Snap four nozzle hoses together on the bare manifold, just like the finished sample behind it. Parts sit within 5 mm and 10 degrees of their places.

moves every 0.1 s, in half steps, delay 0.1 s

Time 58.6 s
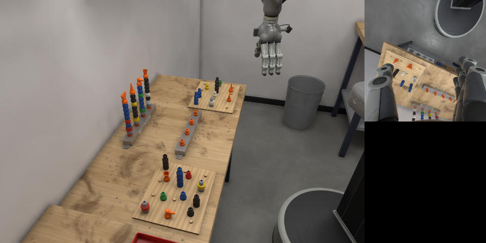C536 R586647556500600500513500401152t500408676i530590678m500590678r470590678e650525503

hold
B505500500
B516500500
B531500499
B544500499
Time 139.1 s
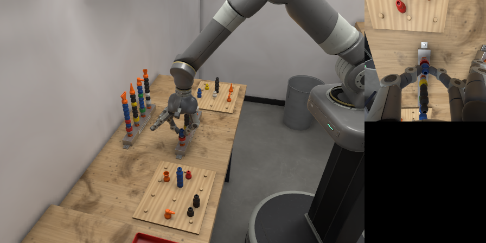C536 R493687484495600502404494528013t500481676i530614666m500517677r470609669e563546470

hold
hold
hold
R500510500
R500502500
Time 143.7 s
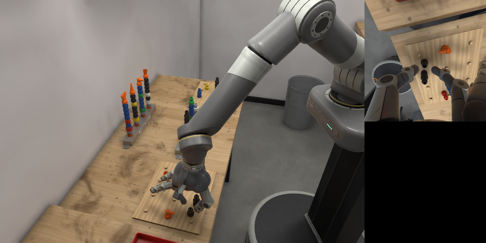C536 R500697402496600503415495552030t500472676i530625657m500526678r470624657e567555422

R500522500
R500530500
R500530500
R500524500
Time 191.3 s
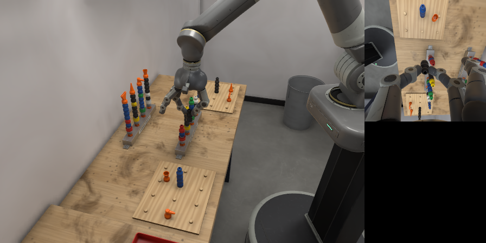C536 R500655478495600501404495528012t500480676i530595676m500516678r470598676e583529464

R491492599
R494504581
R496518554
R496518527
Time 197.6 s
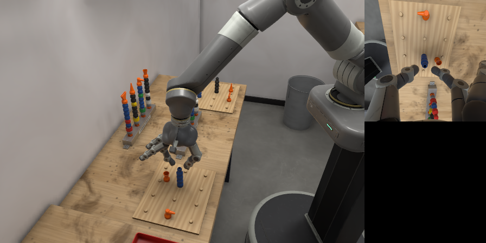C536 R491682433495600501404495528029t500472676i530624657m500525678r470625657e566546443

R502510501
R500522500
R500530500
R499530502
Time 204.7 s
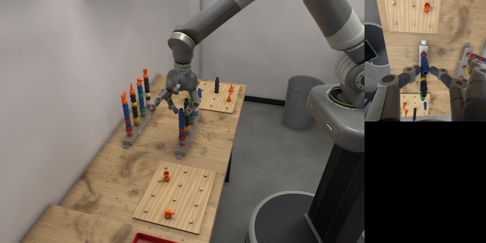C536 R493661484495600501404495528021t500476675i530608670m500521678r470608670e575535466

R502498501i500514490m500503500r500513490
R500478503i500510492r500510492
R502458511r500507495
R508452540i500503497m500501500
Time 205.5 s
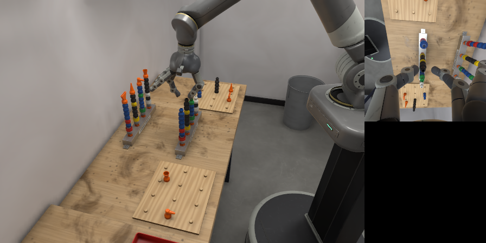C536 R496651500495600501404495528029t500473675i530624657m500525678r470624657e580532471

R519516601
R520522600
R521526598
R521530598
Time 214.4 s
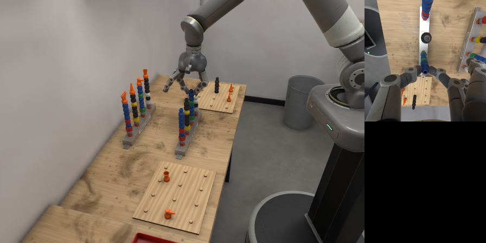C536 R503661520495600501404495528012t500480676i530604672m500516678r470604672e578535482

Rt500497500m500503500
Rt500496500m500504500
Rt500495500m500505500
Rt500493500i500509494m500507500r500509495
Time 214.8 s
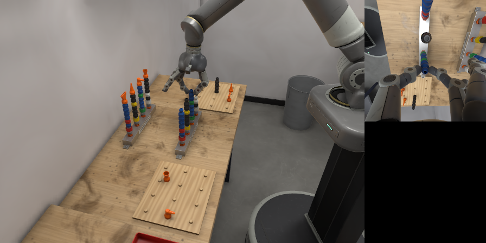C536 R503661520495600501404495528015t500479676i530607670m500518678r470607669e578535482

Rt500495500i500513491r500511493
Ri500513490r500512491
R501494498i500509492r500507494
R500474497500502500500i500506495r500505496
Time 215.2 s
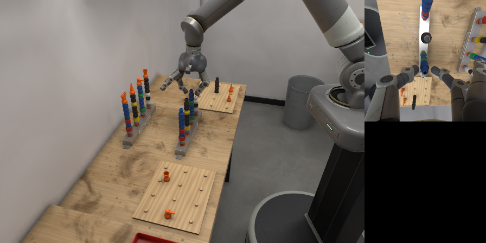C536 R503661520495600501404495528028t500473676i530617664m500525678r470617664e578535482

R498454489500506500500
R496438468500512500500r500505496
R491438443501518498500r500505496
R486456419501524498500
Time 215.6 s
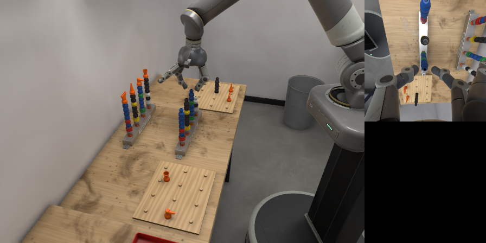C536 R503652517495600501406495533030t500472676i530625657m500525678r470621660e582532478

R482480404500526500500
R481498401500526500500
R483508400500526500500
R484518398500528500500
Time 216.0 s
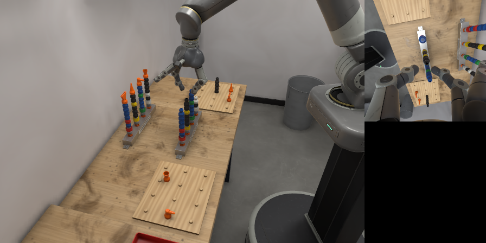C536 R499646498495600503414494551030t500472676i530624657m500525678r470624657e584529468

R483524400500528500500
R481528401500526500500
R483530402498526499500
R485534404498526499500
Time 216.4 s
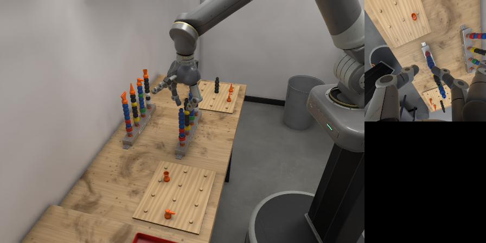C536 R495650478496600504425494566030t500472676i530624657m500525678r470624657e581531458

R484536405500524500500
R482538407500524503500
R482540407499526502500
R482542407499526502500
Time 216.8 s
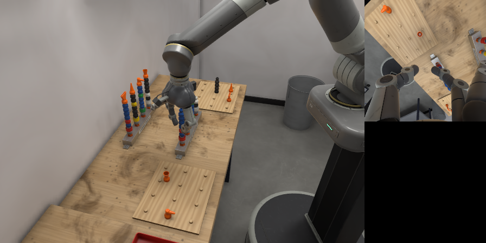C536 R491659454497600505442494581030t500472676i530624657m500525678r470625657e576536447

R484544408500526500500
R486546409500524500500
R485548411500524503500
R483550412500524503500
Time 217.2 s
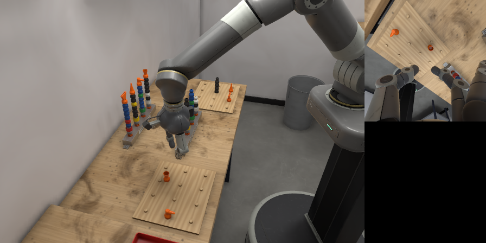C536 R488668436499600506457494590030t500472676i530624657m500525678r470625657e570545435

R485552414499524502500
R485556414499524502500
R486558419499524502500
R489562426499522502500
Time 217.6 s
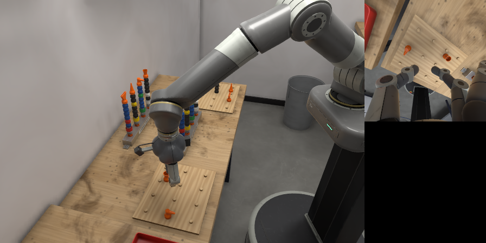C536 R484681414499600506477494597030t500472676i530624657m500525678r470625657e565557423

R489560439499518502500
R492550460499514502500
R496536478499508502500
R499518494499504502500
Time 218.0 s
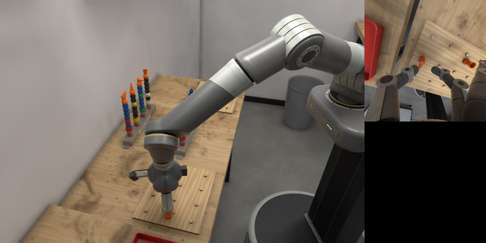C536 R481694401500600507492493599030t500472676i530624657m500525678r470625657e561570415

R498504499
hold
hold
R502512501
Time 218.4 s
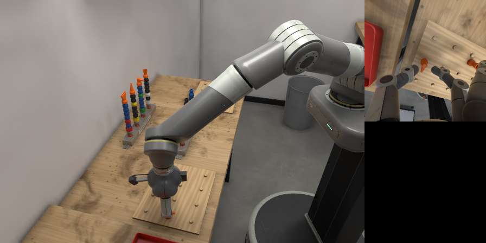C536 R481696400500600506494494600030t500472676i530624657m500525678r470625657e561572414

R502524501
R500530500
R498528499500498500500
R500524500
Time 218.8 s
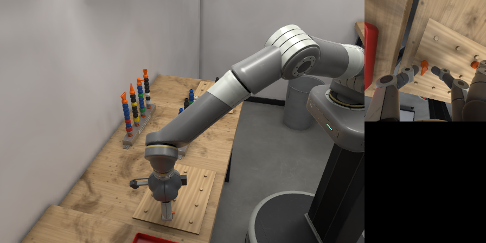C536 R481701400500600506494494600030t500472676i530624657m500525678r470625657e560574413

R500518500
R500508500
hold
hold
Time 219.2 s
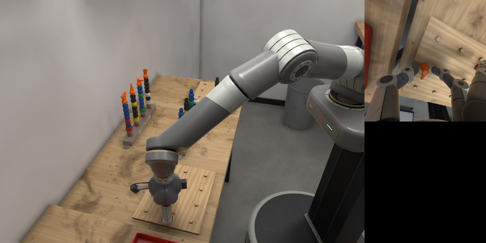C536 R481704400500600506493494600030t500472676i530624657m500525678r470625657e559577413

Rt500504500m500496500
Rt500505500m500495500
Rm500495500
Rt500505500m500495500
Rt500505500m500495500
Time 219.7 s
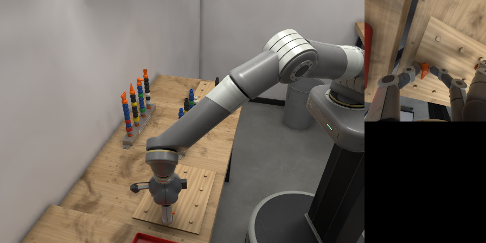C536 R481704400500600506493494600021t500476676i530624657m500521678r470625657e559577413

Rt500505500m500495500
Rt500505500m500495500
Rt500505500m500495500
Rt500502499m500496498r500499501
Rt500504498i500497503m500492496r500496504
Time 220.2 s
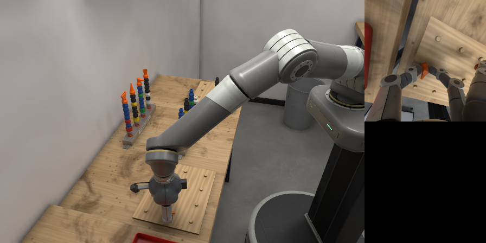C536 R481704400500600506493494600012t500481676i530624657m500517679r470625657e559577413

R500498500t500507496i500492506m500488494r500493506
R500480500t500507497i500491508r500492507
R500458503t500508497i500492506m500489496r500490508
R502432511i500492506r500492506
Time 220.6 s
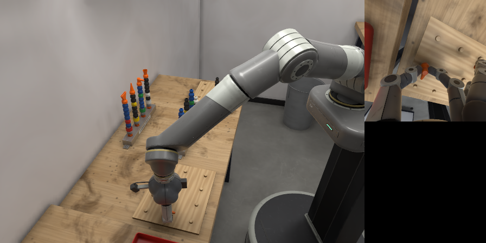C536 R481703400500600506493494600011t500481675i530618663m500515677r470617663e559576413

R503414520i500492506
R505408538i500492505r500496503
R510412559i500492505
R513422572i500495503r500498501
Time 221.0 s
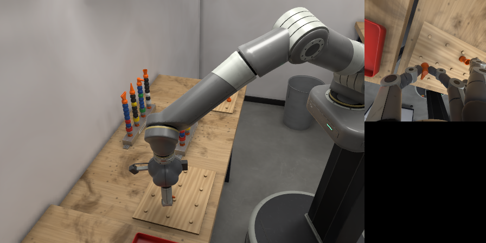C536 R482685404499600506493494600010t500481675i530609669m500515677r470610669e564563417

R514430581i500494503
R515438586
R516442592r500497501
R516448595i500496502r500496502
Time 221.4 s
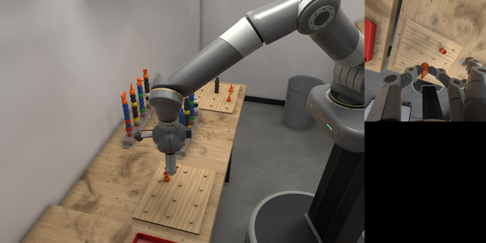C536 R485671419499600506493494600010t500481675i530603673m500515677r470607670e570549426

R516454595i500496502r500495503
R516458595i500496502r500494503
R517460598
R517464600
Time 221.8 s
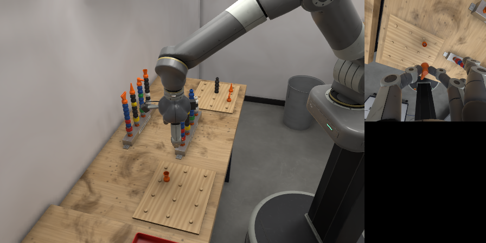C536 R489659442499600506493494600010t500481675i530597675m500515678r470603673e575540436

R517466600i500498500r500496501
R518470603
R518472603r500496502
R518476603
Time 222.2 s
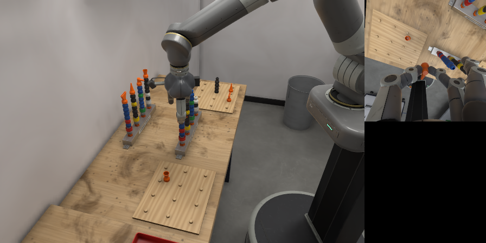C536 R493651465499600506493494600010t500481675i530595676m500515678r470596675e578534446

R518478603
R518480603
R520484604
R520490604
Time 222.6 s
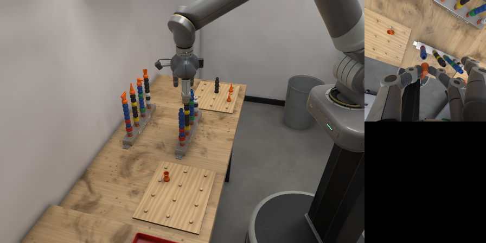C536 R497646488500600506493494600010t500481675i530595676m500515678r470594677e580532455

R517494605
R517504600500502500500
R516514592
R511526564
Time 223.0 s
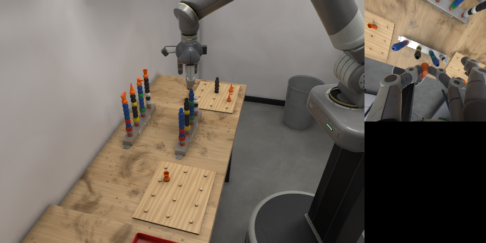C536 R501645511500600506493494600010t500481675i530595676m500515678r470594677e579532464

R506530533
R503522510
R502506501
hold
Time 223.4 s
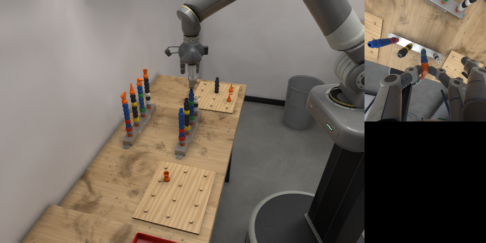C536 R503651520500600505494495600010t500481675i530595676m500515678r470594677e576535468

hold
R498506499
R497512500
R500518500
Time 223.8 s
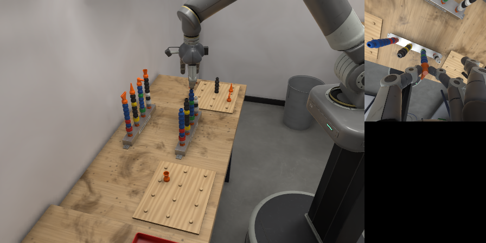C536 R503651520500600506494494600010t500481675i530595676m500515678r470594677e576535468

R500520500
R500522500
R500520500
R500518500
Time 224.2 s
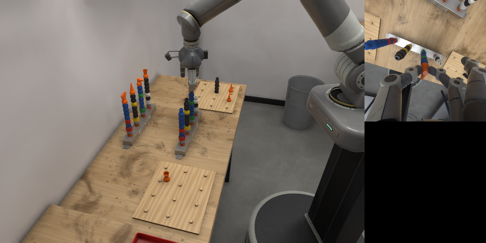C536 R503655520500600506494494600010t500481675i530595676m500515678r470594677e574536468

R501522498
R500524500500500500500t500504499i500502499m500494498r500503498
R500524500i500507497m500493498r500507496
R500524500i500509496r500509495
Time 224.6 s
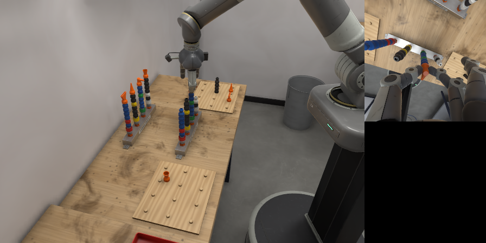C536 R503657520499600506494494600010t500483675i530595676m500516677r470595677e573537469

Rt500503500i500509496r500509495
hold
Ri500504498r500505498
R502520501
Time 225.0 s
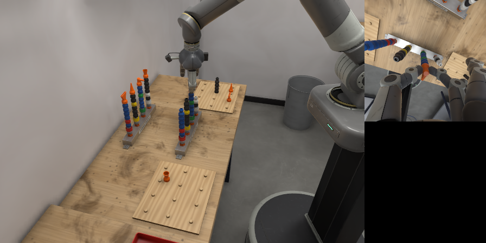C536 R503657520499600506494494600010t500483674i530604672m500517677r470604671e573537469

R502512501
R500504500
R500498500i500501499r500500499
R500494500
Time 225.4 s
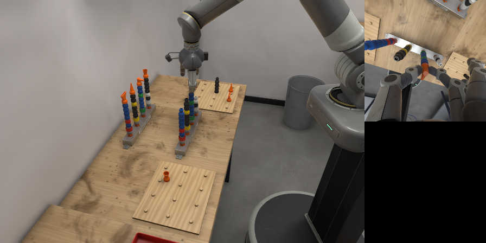C536 R503656520499600506494494600011t500482675i530606671m500516677r470607670e574537468

hold
hold
Rt500506498i500497502m500490497r500497502
Rt500507497i500495503m500489496r500495503
Rt500506498m500492497r500496502
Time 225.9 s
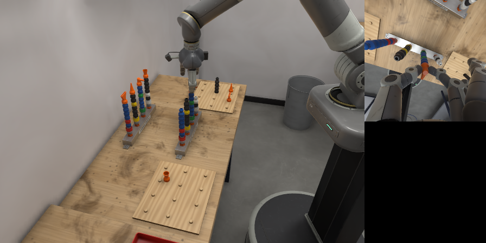C536 R503656520499600506494494600011t500481676i530606671m500516678r470606670e574536468

R500500500t500502499i500501500m500498499r500501499
R500502500t500499500i500504498m500501500r500504498
Rt500497500m500503500
Rt500496500m500503500
Rt500495500m500504500
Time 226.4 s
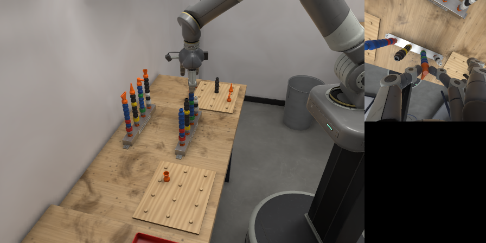C536 R503656520499600506494494600013t500481676i530606671m500517678r470606670e574536468

Rt500492500i500509494m500507500r500508495
Rt500494500i500513491r500512491
Ri500513490r500513490
R500490503500498500500i500510492r500510492
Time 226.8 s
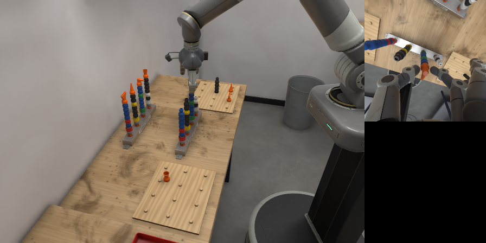C536 R503656520499600506494494600026t500474676i530614666m500523678r470613666e574536468

R502468504500496500500i500506495
R511452520500488500500i500504496r500504497
R524452549500476500500
R533468575498468499500i500501499
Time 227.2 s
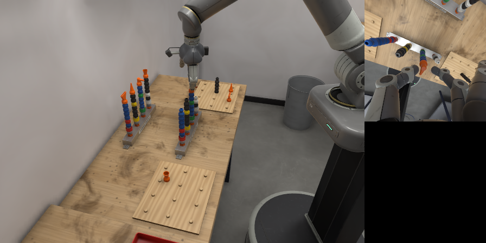C536 R504650522499600506489494599029t500472676i530624658m500525678r470623658e577534469

R538492588498464499500i500505496
R539512591500462500500i500505496
R542524590500462500500
R542530590500464500500
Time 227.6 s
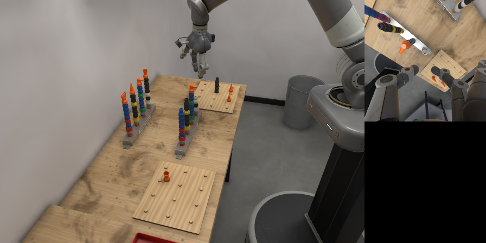C536 R511647538498600505466494594030t500472676i530623658m500525678r470624657e580533479

R540534589500464500500
R539538586500462500500
R541540588500462500500
R540542589502464501500
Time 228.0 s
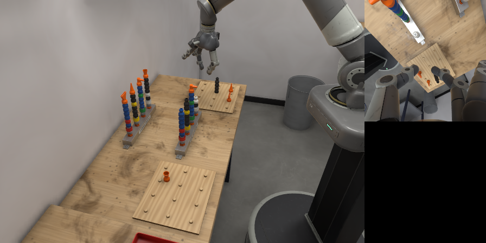C536 R520654557497600504441495580030t500472676i530624658m500525678r470624657e580537493

R539548586502464501500
R539550584500464500500
R538552585500464500500
R538556585502464501500
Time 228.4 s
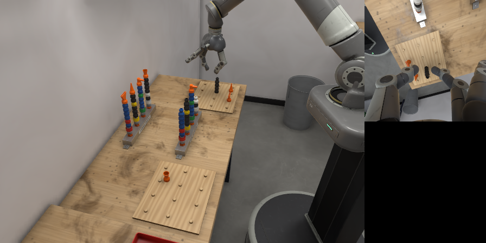C536 R529664577496600503420495560030t500472676i530623658m500525678r470624657e581545508

R535558579502464501500
R531554563502470501500
R521546544502480501500
R510532524502488501500
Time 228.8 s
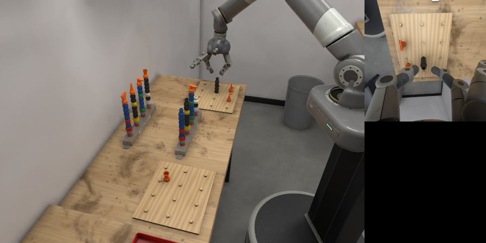C536 R538678596496600501406496533030t500472676i530623658m500525678r470624657e584556523

R503514510
hold
hold
hold
